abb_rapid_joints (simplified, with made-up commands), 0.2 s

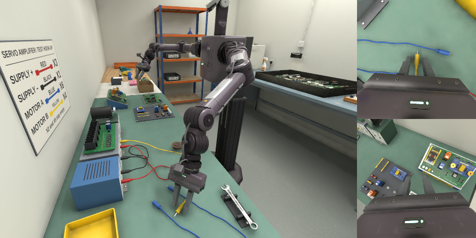R joints 86 84 -84 108 -50 7 82, 554 -322 226, 55 38 -74, 58 -82 0, 32. L joints 72 63 -99 38 -46 6 112, 527 704 21, 29 25 -92, 64 -76 0, 32. Torso joints 730. Base. Camera 646 1064 505, -26 -87 -43, -96 29 0
T_ROB_R: MoveAbsJ [85.9,83.9,-84.1,108.0,-50.2,7.4,81.6], v10, fine, tool0;
T_ROB_R: g_MoveTo 32.2;
T_ROB_L: MoveAbsJ [72.3,63.3,-98.5,38.1,-46.4,5.8,111.9], v10, fine, tool0;
T_ROB_L: g_MoveTo 31.6;
Set_torso [730.1];
Set_base [0.0,0.0,0.0];

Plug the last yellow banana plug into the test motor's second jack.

T_ROB_L: MoveAbsJ [71.0,62.4,-98.3,36.7,-45.3,6.4,112.0], v40, fine, tool0;
Set_base [0.0,0.2,0.0];
